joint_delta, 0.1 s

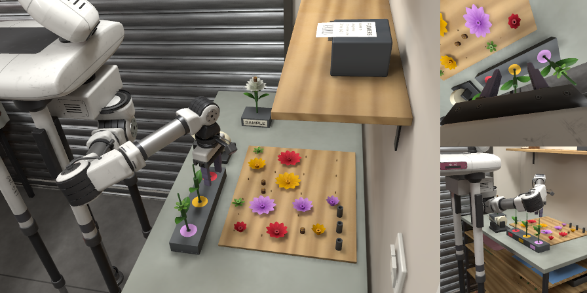R joints 81 101 -71 130 -69 98 -115, 572 -86 191, -1 -1 -100, -23 -97 1, 56. Torso joints 636. Base. Camera 910 -976 997, -26 76 -60, 96 25 -10

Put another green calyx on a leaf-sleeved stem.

R453480455502455480436500 B500500500
